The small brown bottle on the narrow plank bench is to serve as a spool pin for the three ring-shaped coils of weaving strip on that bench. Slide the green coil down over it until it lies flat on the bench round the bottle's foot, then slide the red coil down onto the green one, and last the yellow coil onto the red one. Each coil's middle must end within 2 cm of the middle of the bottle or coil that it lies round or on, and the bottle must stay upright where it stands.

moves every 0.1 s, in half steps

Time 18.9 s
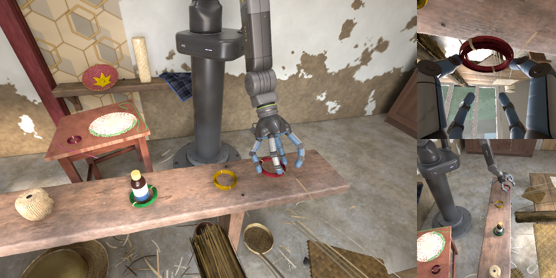C536 R548600354524577441587456478093t500436646i559505646m500545646r455500646e515467423

R360472482501536504500t499508500i490490500m500503500r497500500
R360474482499538504500
R358476481499538502500t499510500i487490499m500499500r501500500
R360476482499538502500i486489499m500497500r503500500
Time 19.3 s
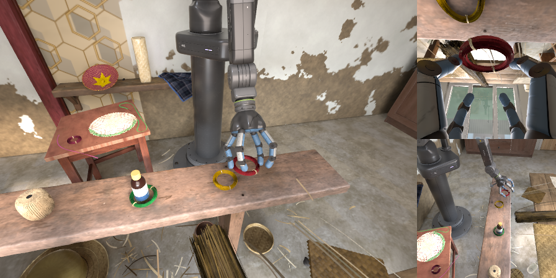C536 R525596351510577437581457461095t500436646i560505646m500547646r453500646e510462423

R359478479499538504500
R362480481501536504500
R358482481501536504500
R358482481499534502500t499509500i489490499m500502500r498500500
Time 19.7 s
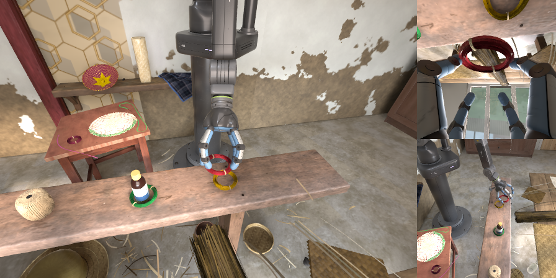C536 R503593348496577437573459445092t500436646i559505646m500544646r456500646e505460423

R359482479499534502500t499508501i490490500m500503501r497500501
R359484479499532502500t499507501i490491500m500504501r496500501
R359488479499530504500m500503500r497500500
R358490481499526504500t499510500i487490499m500499499r501500499
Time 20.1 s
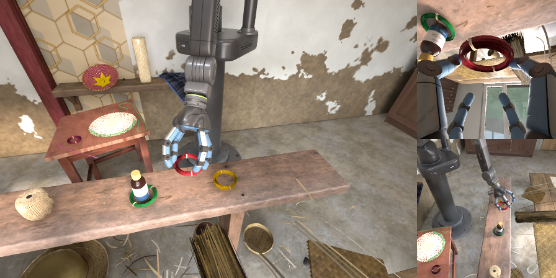C536 R480590345484577438562459433096t500436646i560504646m500548647r452500647e498459423

R358492481499522502500t499511500i486490499m500497499r503500499
R360494482499518502500t499511500i486489499
R372496484
R388498486t499510500
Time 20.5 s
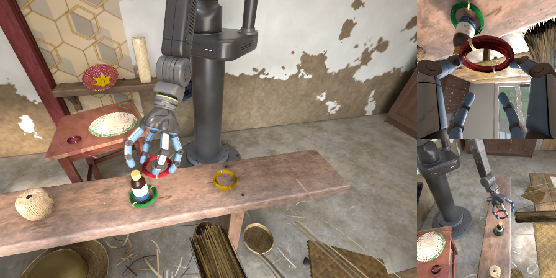C536 R458589341476576440555459427093t500436646i559504646m500545646r455500646e488461422

R410500489t499510500m500499500
R431500490500502500500
R458500493t499510500i488489499m500500501
Rt499509500m500501500r499500500
